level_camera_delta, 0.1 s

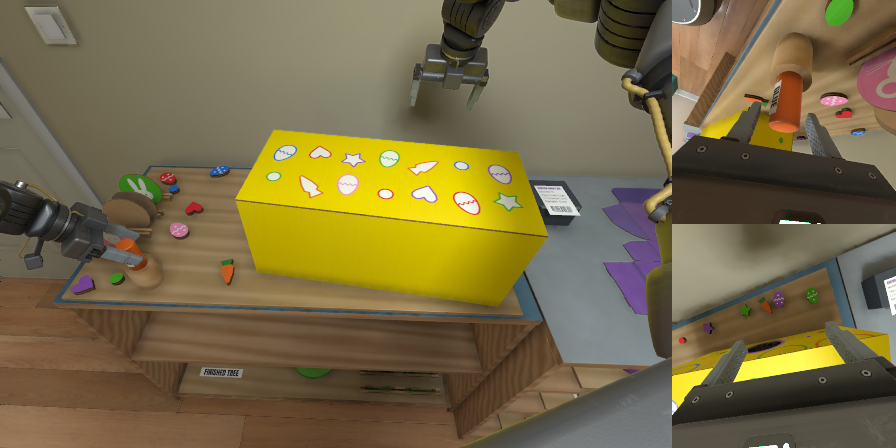R 229 339 683, 5 94 34, 98 1 -17, 110. L -431 543 442, 51 82 27, -46 0 89, 62. Base. Head -18 47. Camera 673, 0 73 68, 100 0 0

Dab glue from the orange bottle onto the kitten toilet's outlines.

R500500500 L500521500500500500500 B500500500
